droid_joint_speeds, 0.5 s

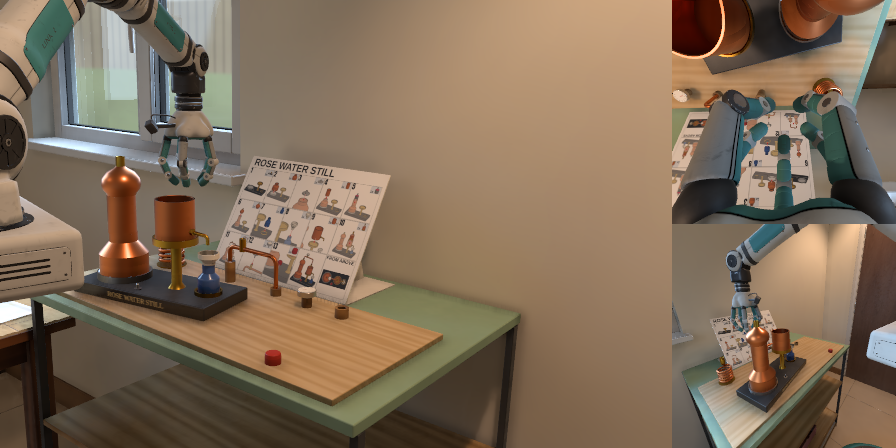R joints -38 41 73 0 65 -10, 569 401 245, 0 0 -100, 67 74 0, 44, tips 0 -30 147, 29 -9 147, 18 24 147, -17 24 147, -29 -9 147. Torso joints 774. Base. Camera -105 -936 492, 62 75 -23, 78 -63 3

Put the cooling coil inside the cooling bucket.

[-0.18, 0.60, -0.78, 0.00, 0.19, 0.18, 0.83, 0.000, 0.009, -0.004, -0.013, 0.003, -0.004, -0.009, -0.011, -0.004, 0.006, -0.010, -0.004, 0.011, 0.003, -0.004, 0.000, 0.000, 0.000, 0.000]
